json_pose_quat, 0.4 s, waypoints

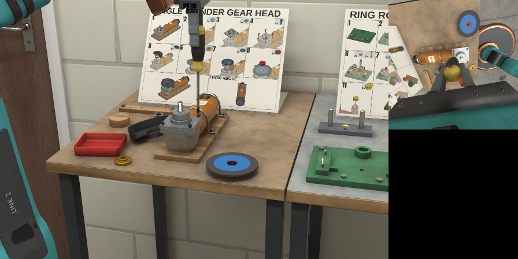R 396 -295 268, -1 0 -100, -99 16 1, 31. Camera -780 -347 532, 92 5 -38, 4 -100 -3
{"arm": {"position": [0.396, -0.295, 0.268], "rotation": [0.003, 0.648, -0.762, -0.001], "gripper": 0.031}}

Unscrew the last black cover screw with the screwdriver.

{"arm": {"position": [0.395, -0.296, 0.268], "rotation": [0.001, 0.198, -0.980, -0.001], "gripper": 0.022}}
